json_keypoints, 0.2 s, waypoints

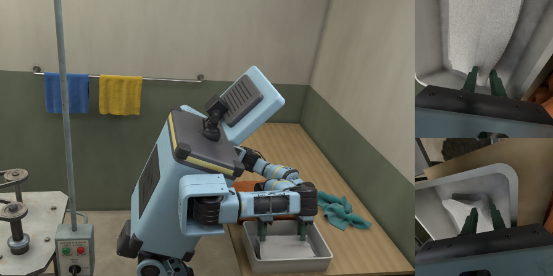R 350 -33 849, 1 -32 -95, -2 95 -32, 28. L 528 -43 851, 1 -33 -94, 1 94 -33, 28. Base. Camera -203 -1215 1981, 19 86 -47, 98 -16 11
{"right": {"points": [348.6, 5.1, 962.6, 350.1, -56.4, 856.7, 349.3, -10.5, 841.1]}, "left": {"points": [527.3, -2.4, 964.4, 528.6, -20.2, 843.3, 528.1, -65.0, 859.3]}, "base": [0.0, 0.0, 0.000]}

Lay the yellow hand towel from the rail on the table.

{"right": {"points": [348.7, 11.2, 978.1, 350.1, -50.3, 872.2, 349.3, -4.4, 856.7]}, "left": {"points": [527.5, 4.5, 980.2, 528.9, -13.3, 859.2, 528.4, -58.2, 875.2]}, "base": [0.0, 0.1, 0.000]}
